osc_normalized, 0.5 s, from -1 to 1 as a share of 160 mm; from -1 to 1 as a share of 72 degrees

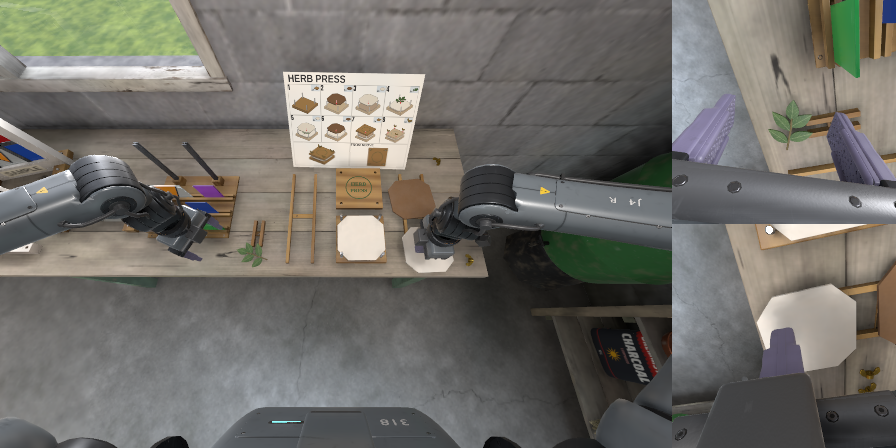R 380 -224 131, 0 0 -100, 100 0 0, 0. L 401 362 134, 0 1 -100, 92 -39 0, 87. Base. Head 0 69. Camera 216 3 729, 37 1 -93, 0 -100 -1

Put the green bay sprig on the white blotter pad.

[0.000, 0.000, 0.000, 0.000, 0.000, 0.000, 1.00, 0.000, 0.000, 0.000, 0.000, 0.000, 0.000, -0.85, 0.000, -0.450, 0.001, 0.000, 0.000]
